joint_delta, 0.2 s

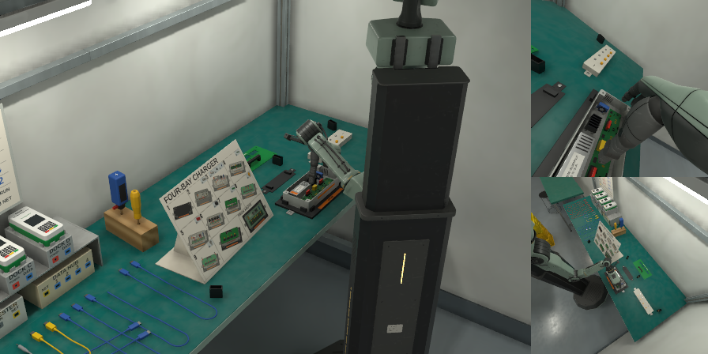R joints -36 -3 116 -39 -100 67, 473 129 75, 4 -1 -100, 73 -68 4, 80, tips 20 -11 148, 20 124 149, 8 52 89, -13 49 80. Torso joints 694. Base. Camera -1705 514 1428, 85 -7 -53, -8 -100 0

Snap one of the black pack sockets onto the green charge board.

R500500500500500500502t499498499i500501500m500500500r500500500 B500500500
